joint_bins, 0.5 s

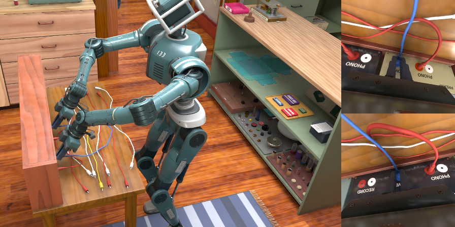R joints 80 11 -99 78 47 -68 79, 592 -3 931, 57 0 -82, 0 100 0, 11. L joints 94 38 -120 92 -125 47 -105, 596 205 927, 57 0 -82, 1 100 0, 11. Torso joints 450. Base. Camera 619 1391 1979, -32 -75 -58, -94 35 7

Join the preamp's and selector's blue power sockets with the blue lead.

127 126 129 116 128 135 121 0 125 122 129 114 132 124 122 0 128 128 128 128
